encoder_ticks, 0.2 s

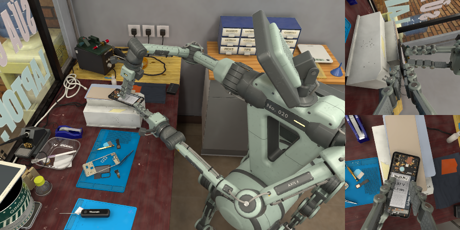R joints -53 65 77 119 -113 110 68, 313 -606 171, 12 -31 -94, -94 -35 0, 32. L joints 50 -22 -89 71 53 -3 87, 316 -521 138, -4 -100 -1, 0 -1 100, 6. Torso joints 254. Camera 790 231 910, -49 -55 -68, -75 66 0
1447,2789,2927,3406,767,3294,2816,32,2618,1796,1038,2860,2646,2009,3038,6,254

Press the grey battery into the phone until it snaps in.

1447,2789,2926,3406,767,3294,2816,32,2618,1797,1037,2860,2646,2012,3038,0,255
